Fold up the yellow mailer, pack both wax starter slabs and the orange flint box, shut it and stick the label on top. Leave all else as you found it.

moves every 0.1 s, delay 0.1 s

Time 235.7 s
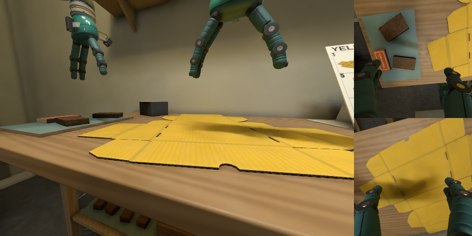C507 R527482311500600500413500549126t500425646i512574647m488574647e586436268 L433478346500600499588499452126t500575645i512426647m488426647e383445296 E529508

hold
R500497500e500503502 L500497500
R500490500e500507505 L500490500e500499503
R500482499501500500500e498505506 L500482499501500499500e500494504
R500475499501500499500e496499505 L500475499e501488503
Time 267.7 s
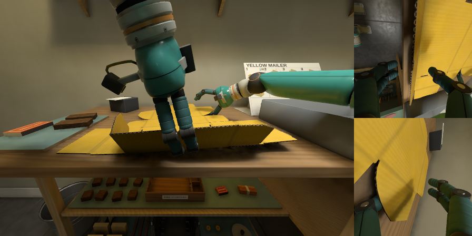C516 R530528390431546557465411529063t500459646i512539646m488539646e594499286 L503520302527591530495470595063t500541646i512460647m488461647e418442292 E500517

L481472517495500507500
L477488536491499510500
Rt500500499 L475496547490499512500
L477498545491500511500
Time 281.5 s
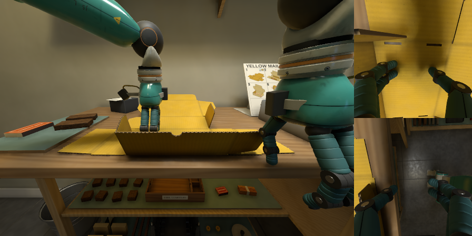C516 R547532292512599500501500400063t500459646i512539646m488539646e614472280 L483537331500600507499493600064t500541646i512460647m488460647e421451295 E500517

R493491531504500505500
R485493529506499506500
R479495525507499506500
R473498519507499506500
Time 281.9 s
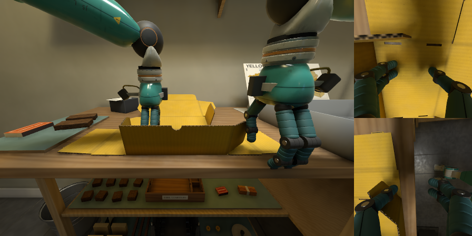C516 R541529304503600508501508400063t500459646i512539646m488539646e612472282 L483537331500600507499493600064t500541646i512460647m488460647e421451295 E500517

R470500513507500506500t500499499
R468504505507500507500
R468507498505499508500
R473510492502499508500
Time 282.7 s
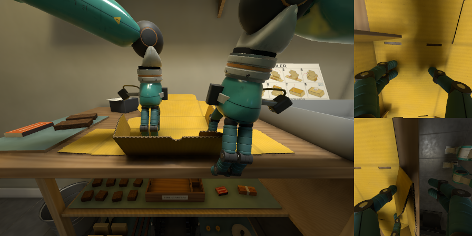C516 R520535302487598517500518402065t500457645i512539646m488539646e602481288 L483537331500600507499493600064t500541646i512460647m488460647e421451295 E500517

R508488507500500499500
R517478509500501497500
R520472505500501495500t500502500
R515466499500500495500e505472500
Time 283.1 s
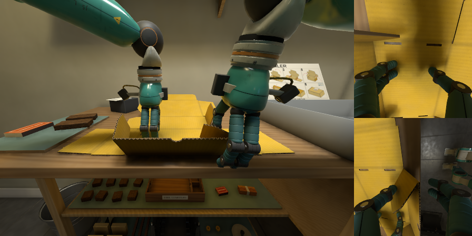C516 R525528304490598518500518402065t500458646i512539646m488539646e604477287 L483537331500600507499493600064t500541646i512460647m488460647e421451295 E500517

R507465494500500496500t500501500
R501470492
R497477496
R494488510498500499500
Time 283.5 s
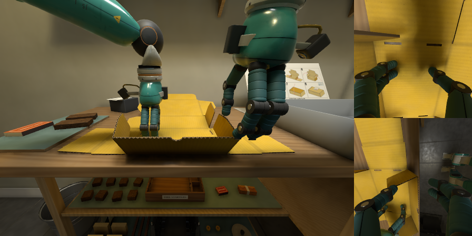C516 R527514302494598518501518402064t500459646i512539646m488539646e605466287 L483536331500600507499493600064t500541646i512460647m488460647e421451296 E500517

R491495526497500498500
R488500540496500498500 Lm500495501
R486500548496500498500
R485504550496500497500
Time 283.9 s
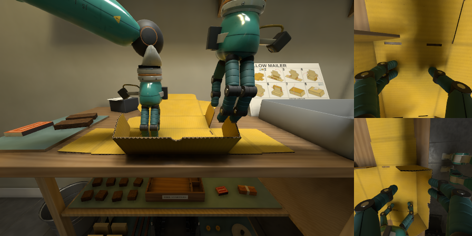C516 R523512314496599513501513401064t500459646i512539646m488539646e599465291 L483536331500600507499493600064t500541646i512460647m488460647e421451296 E500517

R486512546497500497500
R491527531498500498500
R497540515
R500544506
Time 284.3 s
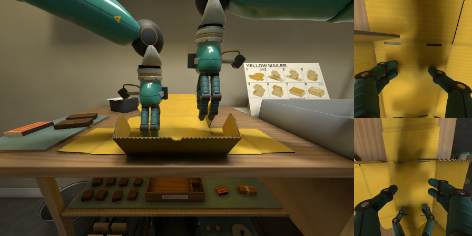C516 R518520329500600508501508400064t500459646i512539646m488539646e587468296 L483536331500600507499493600064t500541646i512460647m488460647e421451296 E500517

R500539502e501517498 L499507499
R499529501 L499496499
R499520501 L499480499
R500517500 L500460500i500500499m500499500
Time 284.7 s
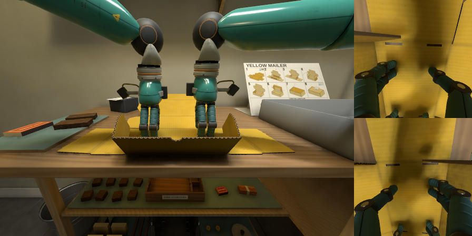C516 R518535330500600509501509400064t500459646i512539646m488539646e587477295 L483533331500600508499492600067t500541646i512458648m488456647e420449295 E500517

R501514499 L499449500i500502499m500503499
R501514499 L496448502499497499500m500504499e494473490
Ri500502501m500502501 L492452506498493498500
Ri500503502m500503502 L481467513496484495500i500501500
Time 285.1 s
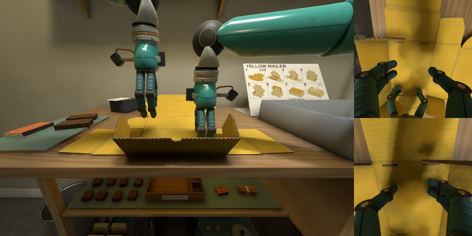C516 R518536330499600508501508400062t500459646i512538645m488538645e587478296 L482513332501600508495492600065t500541646i512459647m488459647e418441292 E500517

L470482520493475491500
Ri500504503 L459491526491467487500
Rm500504503 L454493530490461485500
L459498532490458483500
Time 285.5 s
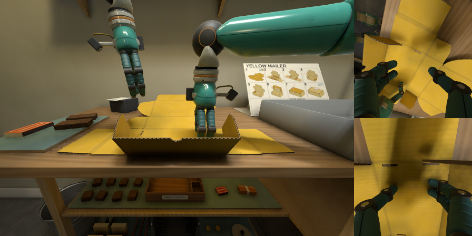C516 R518536330499600507502507400063t500459646i512538646m488538646e586478296 L468505340514599501456506589064t500541646i512460647m488460647e409440288 E500517

Ri500504502m500504502 L467505533491456482500
Ri500505502m500505502 L480515532492458483500
L492520529493462483500e491516499
L499520524494468485500
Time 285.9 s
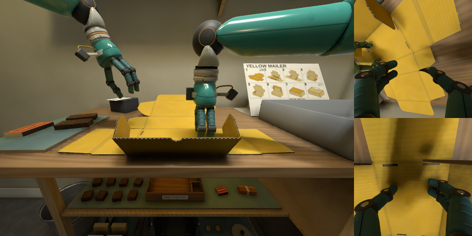C516 R518536330499600507502507400063t500459646i512539646m488539646e586477296 L457508353538592505417532545064t500541646i512460647m488460647e400447285 E500517

Ri500505502m500505502 L499516520495474488500
Ri500505502 L499513515497481492500
Rm500506502 L500509510498487494500
Ri500506502m500506501 L500505505
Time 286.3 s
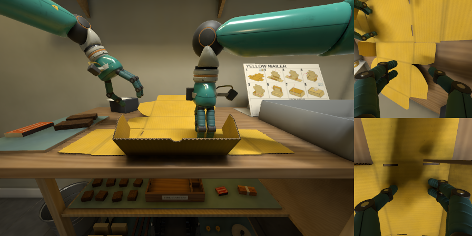C516 R518536330499600507502507400063t500459646i512539647m488539647e586477296 L456515361549586515413548511064t500541646i512460647m488460647e398452285 E500517

Ri500506501 L500502503500498499500
Rm500506501 L500500502
Ri500506501m500506501
Rm500506501
Ri500506501
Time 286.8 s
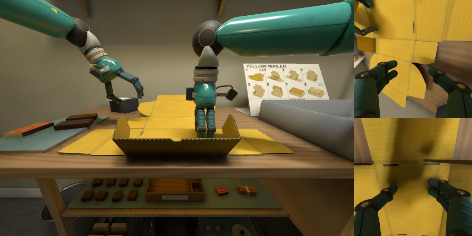C516 R518536331499600507502507400064t500459646i512540646m488540647e586477296 L456515361550585517413549508064t500541646i512460647m488460647e397453285 E500517

Rm500507501
L500501502
Ri500507502
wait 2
L499513504
L498525508499500500500
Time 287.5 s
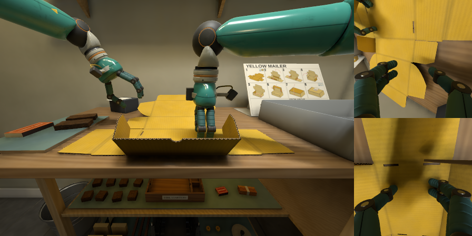C516 R518536331500600507502507400064t500459646i512540646m488540646e586477296 L456515362550585517413549508064t500541646i512460647m488460647e398453285 E500517

L497535511498500500500
Rm500507501 L497537512497500500500
L503532509
L511521507
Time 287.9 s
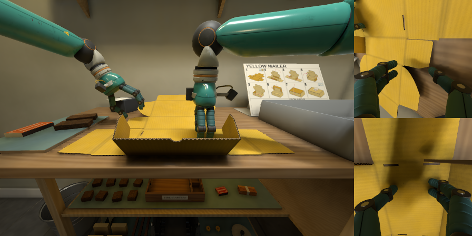C516 R518536331500600507502507400064t500459646i512540646m488540646e586477296 L455530366550585514413550507064t500541646i512460647m488460647e403464289 E500517

L517510504
L519503500500500501500
L514495492502500502500
L508487483505499503500
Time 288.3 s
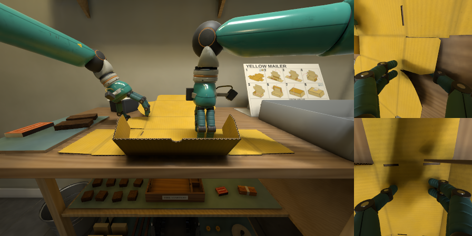C516 R518536331500600507502507400064t500459646i512540646m488540646e586477296 L460533367549586514413549507064t500541645i512460647m488460647e407464291 E500517

Rm500507501 L511482476505499505500
L515481476504498508500t500496500
L520483481501497511500
L526491485498496514500t500497500e527468507
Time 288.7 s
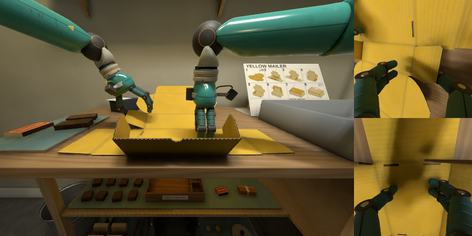C516 R518536331500600507502507400064t500459646i512540646m488540646e586477296 L466525358540589522408539508065t500542646i512460647m488460647e403450287 E500517

L530497490497496516500
Ri500507501 L532502494496497516500
L532507498495498513500
L530513501495498511500
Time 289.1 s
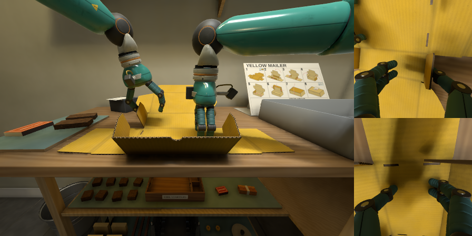C516 R518536331500600507501507400065t500459646i512540646m488540646e586477296 L478524354519597518402519502064t500541646i512460647m488460647e421442293 E500517

L525515503496498507500
L520516504497499505500
Ri500507502 L515517505497500503500
L511514504498500502500
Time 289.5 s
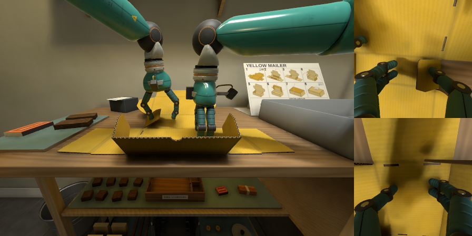C516 R518536331500600507501507400065t500459646i512540646m488540646e586477296 L488530355508599513400508500064t500541646i512460647m488460647e436447298 E500517

L500500501500500500500
L488484498503500497500
L476473498503501496500
L471470498502501496500
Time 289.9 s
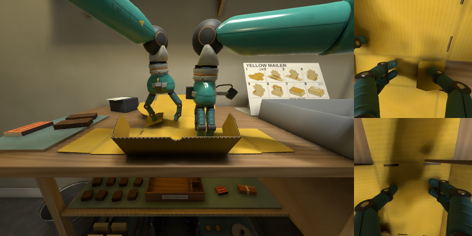C516 R518536331499600507501507400065t500459646i512540646m488540646e586477296 L487529355509599513400509500063t500540646i512460647m488460647e433445297 E500517

L477464494501500497500t500501500
L486460489500500498500
L492464488
L496473490499501500500t500501500
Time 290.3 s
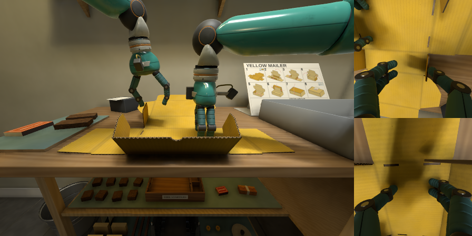C516 R518536331500600507501507400065t500459646i512540646m488540646e586477296 L478511351514598516401514501063t500540646i512460647m488460647e419434290 E500517

L499487494499505501500
Rm500507502 L500497496500510502500
L501503495500516503500
L502504492500523505500
